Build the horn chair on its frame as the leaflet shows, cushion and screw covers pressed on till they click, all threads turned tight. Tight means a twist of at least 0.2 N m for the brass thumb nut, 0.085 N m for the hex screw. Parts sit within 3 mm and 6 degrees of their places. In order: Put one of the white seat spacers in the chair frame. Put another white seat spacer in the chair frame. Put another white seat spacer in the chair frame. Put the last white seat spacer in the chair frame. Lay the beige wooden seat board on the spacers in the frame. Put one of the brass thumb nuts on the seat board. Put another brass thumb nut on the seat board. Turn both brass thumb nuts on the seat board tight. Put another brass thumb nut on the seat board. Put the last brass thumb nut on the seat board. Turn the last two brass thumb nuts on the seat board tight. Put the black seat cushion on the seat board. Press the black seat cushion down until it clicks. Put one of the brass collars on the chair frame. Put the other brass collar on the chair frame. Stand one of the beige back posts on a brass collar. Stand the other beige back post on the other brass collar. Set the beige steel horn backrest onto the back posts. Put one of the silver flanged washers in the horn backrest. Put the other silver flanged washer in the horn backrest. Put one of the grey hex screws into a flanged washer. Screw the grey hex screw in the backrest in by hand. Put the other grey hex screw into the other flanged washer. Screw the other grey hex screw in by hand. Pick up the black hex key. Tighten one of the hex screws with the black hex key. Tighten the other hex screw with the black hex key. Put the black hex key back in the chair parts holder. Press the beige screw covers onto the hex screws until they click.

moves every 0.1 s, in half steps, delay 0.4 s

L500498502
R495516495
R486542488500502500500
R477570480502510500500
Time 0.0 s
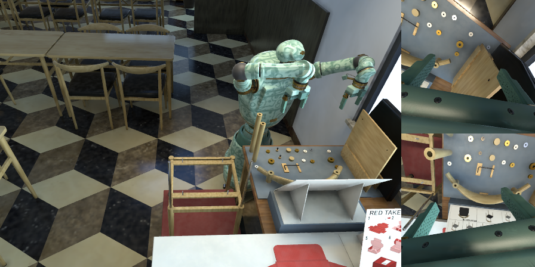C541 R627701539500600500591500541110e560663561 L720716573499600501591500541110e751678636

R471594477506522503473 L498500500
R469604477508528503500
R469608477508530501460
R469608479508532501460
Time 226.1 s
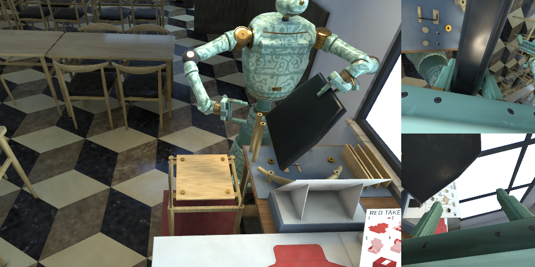C541 R572704533592487462488401505095e498673610 L663686546446584500416446500041e739662600

B486502542
B492501525
hold
hold
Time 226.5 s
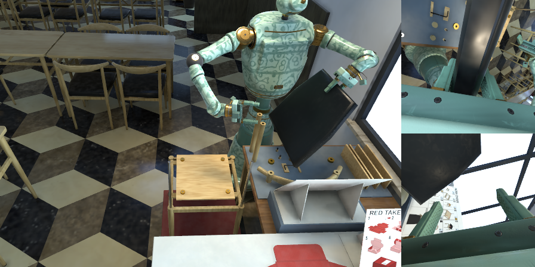C541 R591704535596487476488401503095e506673599 L679686560447584491417446487041e746662625

hold
hold
hold
R480506509499498496500 L490464500499500510500
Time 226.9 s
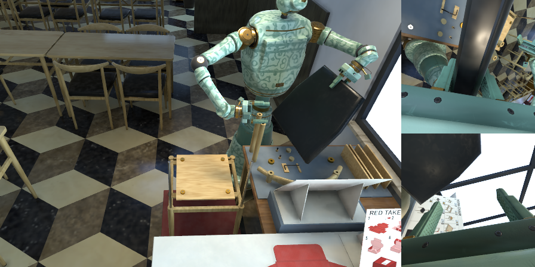C541 R598704535598487482487401502095e509673595 L685686566447584488418446482041e747662633

R459516516499498492500 L476430498495502518500
R440524525498496486500 L462406496492504529500
R430526532497490477500 L458400498490504537500
R432524534496486473500 L460412498492504541500
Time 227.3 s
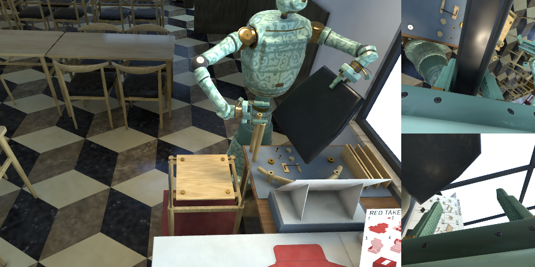C541 R598704536598487482487401503095e509673596 L685686566447584489418446482041e747661632

R441520532498484473500 L462430496492504541500
R455514530500480476500 L464456497492504539500
R467508529499476478500 L466472497495504536500
R480502527499474482500 L474494500496504524500
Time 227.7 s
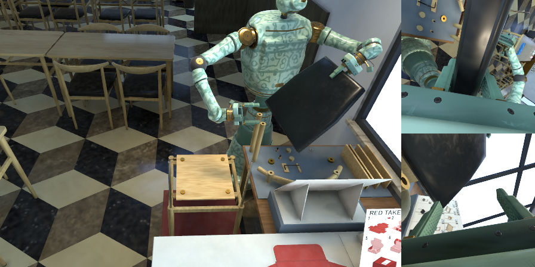C541 R584709541596474487474403503095e509677598 L677667565430570487431429487041e745660630

R492498525500474486500 L482510501498502512500
R507492519501480490500 L488516500
R518488515501488494500 L492512501501502506500
R515490508
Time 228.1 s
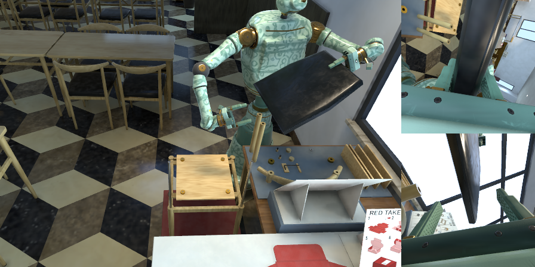C541 R575712547591458501458409499095e514685597 L669659564414549486451413493041e743667629

L498498502
hold
hold
R529486506500498498500
